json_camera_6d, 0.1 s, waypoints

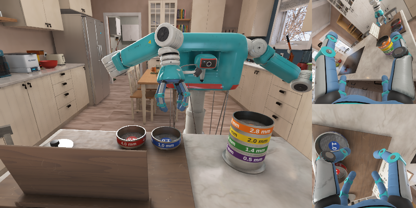R 49 9 502, 4 100 4, -62 5 -78, 65, tips 0 -44 123, 35 0 123, 0 34 123, -35 0 123. L 635 -156 525, -91 22 -35, -40 -29 87, 126, tips 0 73 123, 73 0 123, 0 -73 123, -73 0 123. Base. Camera 375, 0 -94 -35
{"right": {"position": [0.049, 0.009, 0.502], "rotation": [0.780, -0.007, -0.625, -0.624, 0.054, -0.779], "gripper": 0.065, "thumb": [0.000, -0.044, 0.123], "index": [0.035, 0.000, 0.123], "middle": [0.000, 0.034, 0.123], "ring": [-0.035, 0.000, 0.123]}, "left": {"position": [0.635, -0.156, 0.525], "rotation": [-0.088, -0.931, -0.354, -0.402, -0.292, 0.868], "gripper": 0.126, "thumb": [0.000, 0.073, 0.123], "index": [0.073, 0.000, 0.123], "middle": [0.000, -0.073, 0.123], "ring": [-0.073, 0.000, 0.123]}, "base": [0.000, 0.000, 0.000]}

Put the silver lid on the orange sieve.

{"right": {"position": [-0.005, 0.020, 0.509], "rotation": [0.800, -0.014, -0.600, -0.598, 0.061, -0.799], "gripper": 0.051, "thumb": [0.000, -0.032, 0.123], "index": [0.030, 0.000, 0.123], "middle": [0.000, 0.030, 0.123], "ring": [-0.031, 0.000, 0.123]}, "left": {"position": [0.635, -0.156, 0.525], "rotation": [-0.088, -0.931, -0.353, -0.403, -0.291, 0.868], "gripper": 0.126, "thumb": [0.000, 0.073, 0.123], "index": [0.073, 0.000, 0.123], "middle": [0.000, -0.073, 0.123], "ring": [-0.073, 0.000, 0.123]}, "base": [0.001, 0.000, 0.001]}
